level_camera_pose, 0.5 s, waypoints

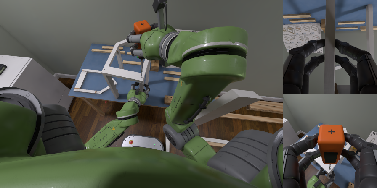R 2 242 318, -40 45 80, 89 -3 46, 34, tips 19 -22 144, 18 28 147, -18 27 146, -18 -24 143. L 2 567 320, 22 52 82, -96 0 26, 10, tips 18 13 146, 18 -14 145, -18 -13 146, -18 13 145. Base. Camera 812, 0 90 44, 100 0 0
R501561329460545580589497546034t500500500i500500500m500500500r500500500 L500642330522552582404500526010t500500500i500500500m500500500r500500500 B500500500

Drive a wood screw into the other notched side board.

R501562330460545580589497546019t500536481i497444463m497446465r497551463 L500642330522552582404500526000t500465478i499552453m500551455r499451459
